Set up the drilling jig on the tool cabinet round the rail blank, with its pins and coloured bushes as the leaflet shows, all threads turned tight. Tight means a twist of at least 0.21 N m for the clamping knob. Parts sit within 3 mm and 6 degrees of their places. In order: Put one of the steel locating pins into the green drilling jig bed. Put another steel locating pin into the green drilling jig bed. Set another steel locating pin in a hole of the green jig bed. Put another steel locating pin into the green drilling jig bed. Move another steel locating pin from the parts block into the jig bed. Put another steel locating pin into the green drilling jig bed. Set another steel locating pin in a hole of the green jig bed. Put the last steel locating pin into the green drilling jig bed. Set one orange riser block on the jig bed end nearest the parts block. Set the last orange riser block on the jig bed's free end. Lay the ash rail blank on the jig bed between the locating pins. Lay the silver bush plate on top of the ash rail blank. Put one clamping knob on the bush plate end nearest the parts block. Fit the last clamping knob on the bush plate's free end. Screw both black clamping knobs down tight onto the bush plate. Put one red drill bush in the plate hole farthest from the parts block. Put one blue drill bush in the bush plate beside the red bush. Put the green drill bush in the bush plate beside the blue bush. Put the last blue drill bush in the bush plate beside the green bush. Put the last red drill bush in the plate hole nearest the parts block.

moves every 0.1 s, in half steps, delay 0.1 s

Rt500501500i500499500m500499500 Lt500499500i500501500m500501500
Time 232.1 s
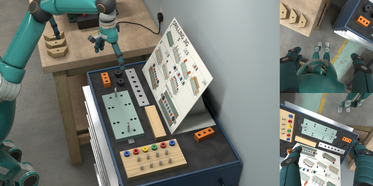C542 R464754579500600499437501578126t500425646i512574647m488574647e399720608 L393766645499600500563500422126t500575645i512426647m488426647e336723692

R500498500t500509500i500491500m500491500 L500498500t500491500i500509500m500509500
R500496500t500512500i500488500m500488500 L500496500t500488500i500512500m500512500
R500496500t500511499i500489499m500489499 L500496500t500489500i500511500m500511500
Rt500508499i500490499m500490499 Lt500492500i500511500m500511500
Rt500506500i500489500m500489500 Lt500493500i500511500m500511500
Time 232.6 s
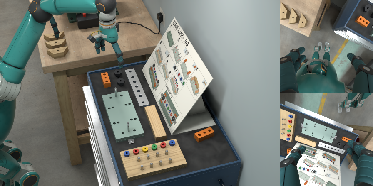C542 R464753579500600499437501578108t500437646i512562647m488562647e399720608 L393766645499600500563500422109t500564646i512438647m488438647e336723691

Rt500506500i500488500m500488500 Lt500494500i500511500m500511500
Rt500506500i500488500m500488500 Lt500494500i500511500m500511500
Rt500507500i500488500m500488500 Lt500494500i500511500m500511500
Rt500508500i500488500m500488500 Lt500493500i500511500m500511500
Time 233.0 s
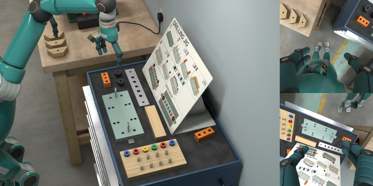C542 R464753579500600499437501578084t500445646i512546646m488546646e399720608 L393766645499600500562500422085t500555646i512452647m488452647e336723691

Rt500509500i500488500m500488500 Lt500492500i500511500m500511500
Rt500509500i500488500m500488500 Lt500491500i500512500m500512500
Rt500509500i500488500m500488500 Lt500491500i500506500m500506500 B501498499
Rt500509500i500488500m500488500 Lt500491500i500505500m500505500 B502494497
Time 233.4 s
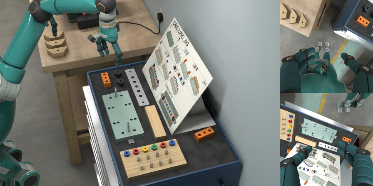C542 R464753579500600499437501578062t500454646i512534647m488534647e399720608 L393766645499600500562500422066t500547646i512464647m488464647e336723691

Rt500511500i500488500m500488500 Lt500490500i500504500m500504500 B503490495
Rt500512500i500488500m500488500 L503500497t500499499i500502499m500502499 B505486493
Rt500512500i500495500m500495500 Lt500490498i500510498m500510498 B506483491
R502500499t500512500i500495500m500495500 Lt500495500i500501500m500501500 B507480490
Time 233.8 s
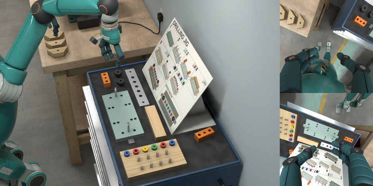C542 R466753575501600499438501579036t500467646i512520647m488520647e403720604 L397766642499600500561500421050t500537646i512469647m488469647e341723689

Rt500513500 Lt500495500 B508477488
Rt500504499i500495499m500495499 B509474487
Rt500501500i500499500m500499500 Lt500499500 B510471485
Rt500505499i500497499m500497499 B510468484
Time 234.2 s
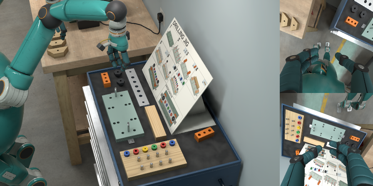C542 R475753562501600499442501581017t500480645i512514646m488514646e415720593 L409766632499600500558500419044t500531645i512471647m488471647e357723680

Rt500515495i500490496m500490496 B511466483
Rt500503500i500501500m500501500 B512465483
B512464482
B512462481
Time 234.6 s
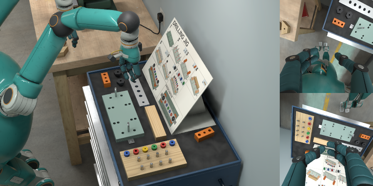C542 R485753547500600499445501584003t500489643i512509644m488509644e424720582 L421766620499600500554500416043t500531645i512471647m488471647e370723672

Rt500498501 B513461480
B513461480
B513461480
B513461480
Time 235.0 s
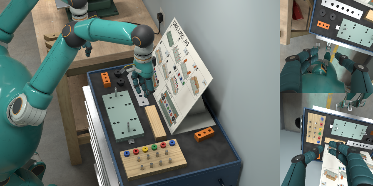C542 R498753525500600499451501587014t500484645i512515646m488515646e440720562 L439766601499600500549500413043t500531645i512471647m488471647e393723655

B513462481
B512463481
B512464482
B511466483
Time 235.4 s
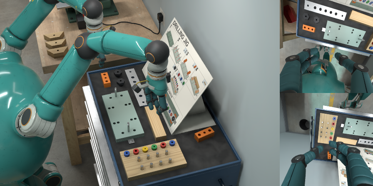C542 R507753505500600499456501590014t500484645i512515646m488515646e452720545 L453766584499600500544500410043t500531645i512471647m488471647e410723641

B511468484
B510470485
B509473486
B508476487
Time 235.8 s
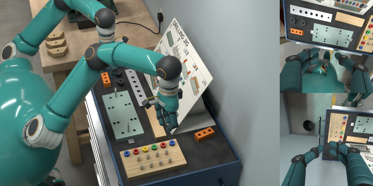C542 R514753488500600499460501592014t500484645i512515646m488515646e461720531 L464766570499600500539500408043t500531645i512471647m488471647e423723628

B507479489
B506482491
B505485493
B504489494
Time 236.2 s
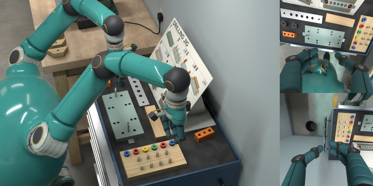C542 R518753477500600499463501593014t500484645i512515646m488515646e465720524 L470766561499600500537500407043t500531645i512471647m488471647e430723622

B503492496
hold
hold
hold
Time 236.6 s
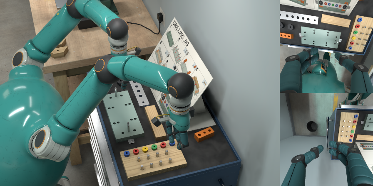C542 R520753472500600499464501593014t500484645i512515646m488515646e467720520 L473766557499600500535500406043t500531645i512471647m488471647e433723619

E503500
E520499
E550499
E585498
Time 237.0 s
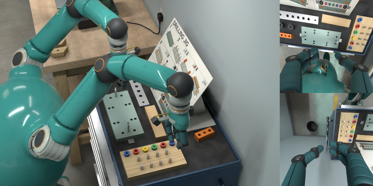C542 R520753473500600499464501593014t500484645i512515646m488515646e467720520 L473766557499600500535500406043t500531645i512471647m488471647e433723619

E613497
E629496
E628496
E611497
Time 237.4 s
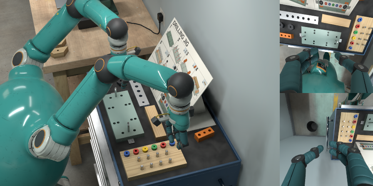C542 R520753473500600499464501593014t500484645i512515646m488515646e467720520 L473766557499600500535500406043t500531645i512471647m488471647e433723619

E580498
hold
hold
hold
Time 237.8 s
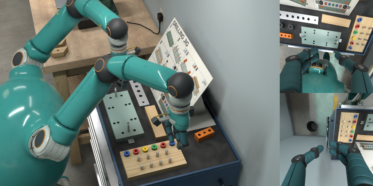C542 R520753473500600499464501593014t500484645i512515646m488515646e467720520 L473766557499600500535500406043t500531645i512471647m488471647e433723619

hold
hold
hold
hold
R494502507500478500500 L499494512
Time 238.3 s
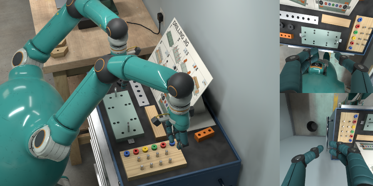C542 R520753473500600499464501593014t500484645i512515646m488515646e467720520 L473766557499600500535500406043t500531645i512471647m488471647e433723619

R491506512502456501500 L495490528
R487516517502442501500 L490498555
R484528521500434500500 L488514577
R484536521499430502500 L487526590
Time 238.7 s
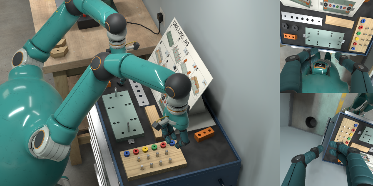C542 R518756475500600500435500576014t500484645i512515646m488515646e465718522 L471765565499600500535500406043t500531645i512471647m488471647e431723624

R487536517499430502500e484500521 L486530593
R488536515501430502500e495510528 L485532595e461520579
R486536515499430502500e498516532 L485532595
R485536517499432502500e499520535 L483530595
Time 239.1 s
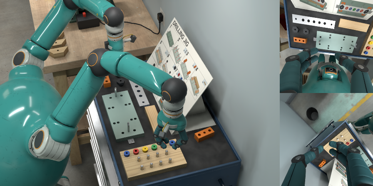C542 R514765479498600499404498528014t500484645i512515646m488515646e461719529 L468772588500600499535500406043t500531645i512471647m488471647e422728646

R487538519499430502500e501524535 L485534597
R487536517500430500500e497522534 L485532595
R488536515499430502500e497524534 L485530595
R486536515499430502500e499528535 L483530595
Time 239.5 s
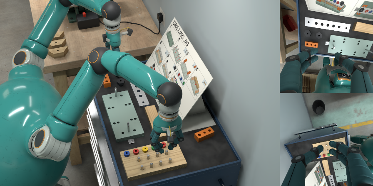C542 R511773483497600498403497476014t500484645i512515646m488515646e460724536 L465779609500600499535499406043t500531645i512471647m488471647e412735660

R485536517499430502500e493524533 L485532595
R485536517498430501500e489522532 L485532595
R487536517498430499500e490522530 L483532595
R485536517498430499500e491528533 L485532587
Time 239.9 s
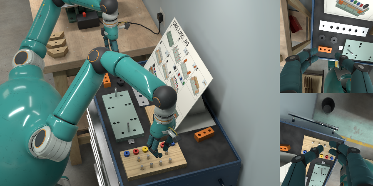C542 R508781487498600495428495431014t500484645i512515646m488515646e459729543 L461786630500600499535499406043t500531645i512471647m488471647e400743670

R485536517498430501500e488524532 L488534576502500499500
R487536517498430501500e488526532 L493532552
R487536517498430499500e483516525 L495526528
R486538515498430499500e476506521 L497516510
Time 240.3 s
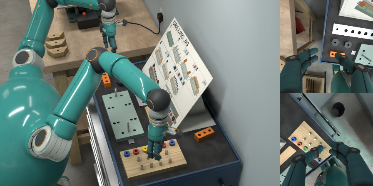C542 R505789490501600493472494404014t500484645i512515646m488515646e456734550 L459793642500600500535500406043t500531645i512471647m488471647e393747674

R485536517498430499500
R485534517498430499500
R485536517498430499500
R486536515501430498500 L502500501
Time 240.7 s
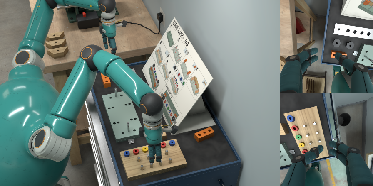C542 R502796493504600493517492402014t500484645i512515646m488515646e451734552 L459794642500600500535500406043t500531645i512471647m488471647e392747674

R486536513501432498500e467458483
R489532512498442499500e456414447 L500500500
R495518511498464499500e465424445
Re485466471
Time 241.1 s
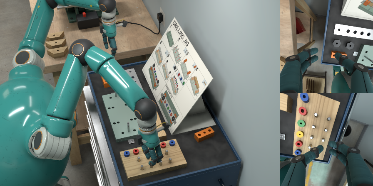C542 R500803496508600495560491421014t500484645i512515646m488515646e442720545 L459793642500600500535500406043t500531645i512471647m488471647e392747674

hold
hold
hold
hold
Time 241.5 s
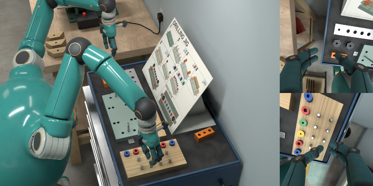C542 R500803497508600495561491421014t500484645i512515646m488515646e442720544 L459794642500600500535500406043t500531645i512471647m488471647e392747674

hold
hold
R501500498
R506494493498500501500
R512484485492502506500
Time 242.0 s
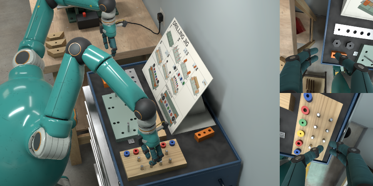C542 R501802496508600494560491421014t500484645i512515646m488515646e442720544 L459794642500600500535500406043t500531645i512471647m488471647e392747674

R519476476489504510500
R523466469485506510500
R525454459478508513500
R526440449471510517500
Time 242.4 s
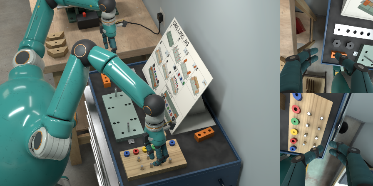C542 R505795489499598482558486420014t500484645i512515646m488515646e448723544 L459794642500600500535500406043t500531645i512471647m488471647e392747674

R525430443462514517500
R524418440456520517500e544528497
R522406442450524516500e545528493
R518396447447526513500e547534494
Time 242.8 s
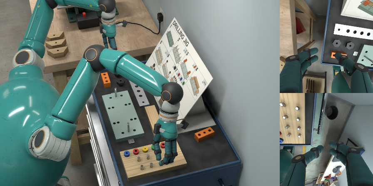C542 R510777476482587454549467419014t500484645i512515646m488515646e458729543 L459794642500600500535500406043t500531645i512471647m488471647e392747674

R513392458444528510500e544538497
R510392471442528508500e543536495
R508394484441526505500e536534495
R507406498446524502500e534536497
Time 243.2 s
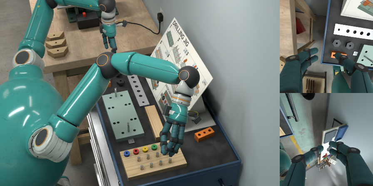C542 R511756469468564431537441428014t500484645i512515646m488515646e465734543 L459794642500600500535500406043t500531645i512471647m488471647e392747674

R504418507452522500500e528530495
R503434511459518498500e522524495
R503454511469512498500e515520498
R502472509480508499500e509512498
